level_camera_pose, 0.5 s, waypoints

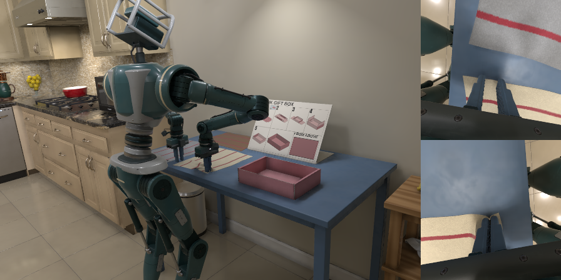R -48 561 1451, 0 100 -1, -72 -1 -70, 3. L -199 554 1610, 1 100 1, 72 -1 69, 21. Base. Camera 1374, -2 28 96, 100 7 0
R488640613500600499428499430003 L450638652501600501572499569021 B500500500

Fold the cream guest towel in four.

R488641613500600499428500430006 L449639651501600501572499569038
